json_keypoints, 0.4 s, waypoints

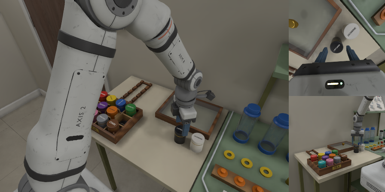R 502 -76 86, -1 0 -100, -67 -74 1, 62. Base. Camera 53 -271 627, 60 50 -63, 61 -79 -5
{"arm": {"points": [502.8, -75.7, 206.4, 529.4, -45.2, 86.1, 474.1, -106.1, 86.6]}, "base": [0.0, 0.0, 0.000]}

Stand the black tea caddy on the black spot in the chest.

{"arm": {"points": [502.6, -76.0, 183.2, 529.8, -44.8, 63.3, 474.5, -105.7, 63.2]}, "base": [-0.1, 0.1, 0.000]}
